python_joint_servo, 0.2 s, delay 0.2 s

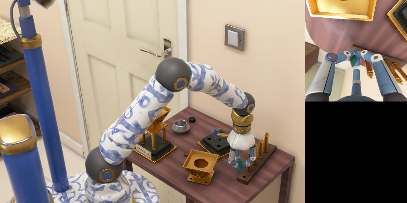R joints 9 34 15 100 -11 47 -9, 534 18 70, 0 0 -100, 94 34 0, 6, tips 0 -14 146, 6 3 145, -10 8 146. Torso joints 498. Camera -175 -1080 1171, 29 79 -54, 92 -38 -5
arm.servo_j([0.162, 0.598, 0.262, 1.751, -0.195, 0.818, -0.154])
arm.gripper.move(0.006)
arm.move_thumb(0.000, -0.014, 0.146)
arm.move_index(0.006, 0.003, 0.145)
arm.move_middle(-0.010, 0.008, 0.146)
torso.move(0.498)

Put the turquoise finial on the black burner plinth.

arm.servo_j([0.033, 0.572, 0.277, 1.732, -0.187, 0.867, -0.021])
arm.gripper.move(0.000)
arm.move_thumb(0.000, -0.002, 0.140)
arm.move_index(-0.003, -0.002, 0.139)
arm.move_middle(0.003, -0.005, 0.137)
